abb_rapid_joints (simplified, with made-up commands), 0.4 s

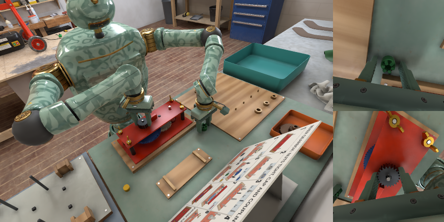R joints 106 23 -86 117 -123 114 107, 407 -46 106, 0 0 -100, -77 -64 0, 44. L joints 108 35 -108 96 -113 89 34, 537 171 9, 0 0 -100, 0 -100 0, 48. Torso joints 228. Base. Camera 878 -236 585, -63 41 -66, 63 77 -12
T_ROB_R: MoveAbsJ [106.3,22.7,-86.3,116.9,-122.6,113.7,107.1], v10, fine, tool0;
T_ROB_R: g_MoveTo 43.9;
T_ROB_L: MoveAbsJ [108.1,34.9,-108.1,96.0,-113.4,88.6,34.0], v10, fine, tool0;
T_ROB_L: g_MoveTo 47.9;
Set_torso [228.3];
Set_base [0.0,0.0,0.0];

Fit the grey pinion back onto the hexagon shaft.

T_ROB_R: MoveAbsJ [105.8,22.6,-86.7,117.0,-123.0,113.4,107.5], v10, fine, tool0;
T_ROB_R: g_MoveTo 34.7;
Set_base [0.1,-0.2,0.0];
